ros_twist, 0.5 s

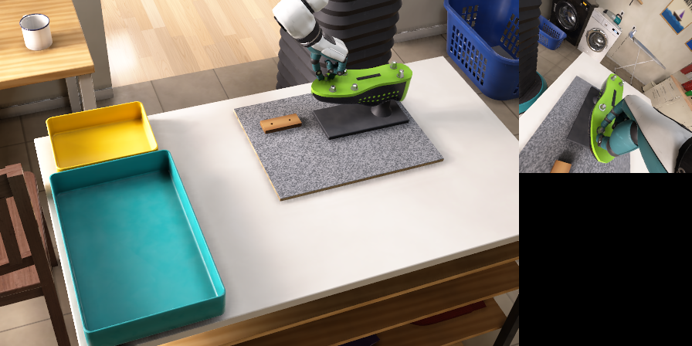R 532 -413 1011, 0 0 -100, 25 97 0, 5, tips 15 32 124, 16 60 126, 7 43 74, -10 41 66, -21 39 59. Base. Camera 1707 -1240 2097, -62 34 -71, 45 89 4

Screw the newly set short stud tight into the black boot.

twist: {linear: {x: 0.000, y: -0.001, z: 0.000}, angular: {x: 0.00, y: 0.01, z: -0.16}}
gripper: {position: 0.000}
thumb: {thumb_x: 0.001, thumb_y: 0.012, thumb_z: -0.003}
index: {index_x: 0.003, index_y: -0.016, index_z: -0.005}
middle: {middle_x: 0.000, middle_y: 0.000, middle_z: -0.002}
ring: {ring_x: 0.000, ring_y: 0.000, ring_z: -0.004}
little: {little_x: -0.001, little_y: 0.000, little_z: -0.003}
cmd_vel: {linear: {x: 0.000, y: 0.000}, angular: {z: 0.000}}
